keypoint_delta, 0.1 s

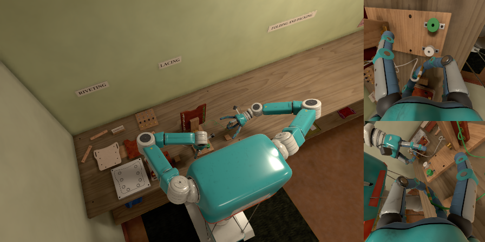R 221 1243 733, -86 36 -37, 32 93 15, 0, tips 0 -6 112, 75 0 121, 0 7 112, -76 0 122. L 39 1283 632, -4 96 28, 96 12 -27, 0, tips 0 6 112, 75 0 122, 0 -7 112, -76 0 122. Base. Camera 1379, -4 84 54, 100 5 0

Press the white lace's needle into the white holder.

R501508499499498500499498500t500508494i500500500m500487490r500500501 L506508503497501497497500498t500485486i500500500m500522478r500500500 B500500500
